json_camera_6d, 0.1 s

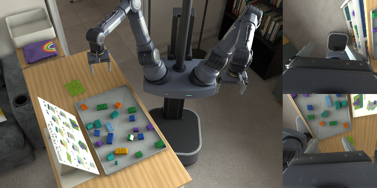R -219 -128 1505, 1 66 75, -98 16 -12, 80. L 438 -15 1394, 1 66 75, -100 -5 6, 110. Base. Camera 1348, -1 -66 -75
{"right": {"position": [-0.219, -0.128, 1.505], "rotation": [0.198, 0.730, -0.654, -0.980, 0.156, -0.123], "gripper": 0.080}, "left": {"position": [0.438, -0.015, 1.394], "rotation": [-0.074, 0.747, -0.660, -0.997, -0.047, 0.058], "gripper": 0.110}, "base": [0.000, 0.000, 0.000]}

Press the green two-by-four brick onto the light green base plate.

{"right": {"position": [-0.219, -0.128, 1.504], "rotation": [0.198, 0.730, -0.654, -0.980, 0.156, -0.123], "gripper": 0.080}, "left": {"position": [0.439, -0.015, 1.394], "rotation": [-0.074, 0.747, -0.661, -0.997, -0.047, 0.058], "gripper": 0.110}, "base": [0.000, 0.000, 0.000]}
